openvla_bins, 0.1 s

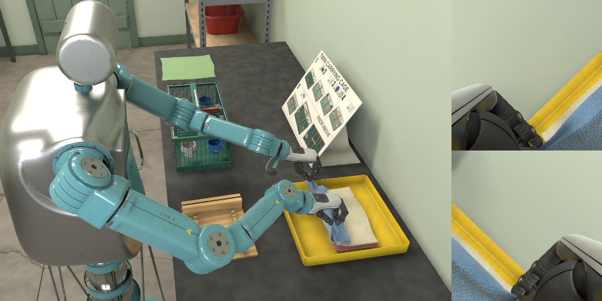R 311 198 1297, 39 69 61, 90 -42 -10, 0, tips 15 35 125, 21 50 126, 4 51 124. L 280 83 1452, 39 70 59, -91 38 15, 0, tips 16 -33 124, 21 -48 125, 5 -46 125. Base. Camera 1855, -1 -80 -60

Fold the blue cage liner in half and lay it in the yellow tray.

125 132 130 128 126 130 0 128 128 128 128 128 128 128 128 128 125 132 130 128 127 130 0 128 128 128 128 128 128 128 128 128 128 128 128
